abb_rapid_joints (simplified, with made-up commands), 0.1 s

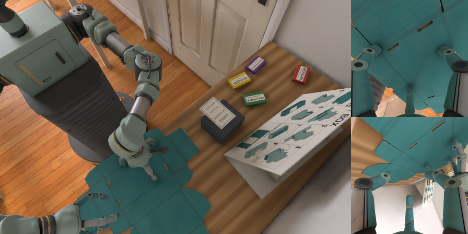R joints 83 31 -60 65 -107 89 79, 677 -126 106, 26 66 -70, -34 75 57, 74, tips 0 -45 147, 39 22 147, -39 22 147. L joints 88 11 -77 66 -141 125 4, 593 52 16, 0 0 -100, 99 -11 0, 134, tips 0 75 146, 67 -36 146, -66 -35 146. Torso joints 204. Base. Camera 854 57 804, -37 23 -90, 65 76 -7
T_ROB_R: MoveAbsJ [82.8,31.0,-59.5,65.0,-106.5,89.2,79.5], v10, fine, tool0;
T_ROB_R: g_MoveTo 73.8;
T_ROB_R: Set_thumb [0.0,-44.6,146.5];
T_ROB_R: Set_index [39.0,22.4,147.1];
T_ROB_R: Set_middle [-39.1,22.4,147.1];
T_ROB_L: MoveAbsJ [88.4,11.1,-77.0,66.3,-140.9,125.3,4.2], v10, fine, tool0;
T_ROB_L: g_MoveTo 134.2;
T_ROB_L: Set_thumb [0.0,75.2,146.3];
T_ROB_L: Set_index [66.7,-35.6,146.3];
T_ROB_L: Set_middle [-65.5,-35.5,146.5];
Set_torso [204.1];
Set_base [0.0,0.0,0.0];

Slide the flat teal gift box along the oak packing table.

T_ROB_R: MoveAbsJ [82.3,30.9,-59.5,64.8,-106.5,88.6,79.3], v40, fine, tool0;
T_ROB_R: g_MoveTo 73.9;
T_ROB_R: Set_thumb [0.0,-44.5,146.8];
T_ROB_R: Set_index [39.3,22.7,147.1];
T_ROB_R: Set_middle [-39.3,22.7,147.1];
T_ROB_L: MoveAbsJ [85.9,15.2,-75.6,80.2,-142.2,127.9,15.6], v600, fine, tool0;
T_ROB_L: g_MoveTo 133.4;
T_ROB_L: Set_thumb [0.0,75.0,146.4];
T_ROB_L: Set_index [64.3,-37.5,146.9];
T_ROB_L: Set_middle [-65.4,-38.4,146.5];
Set_base [-0.1,0.0,0.0];
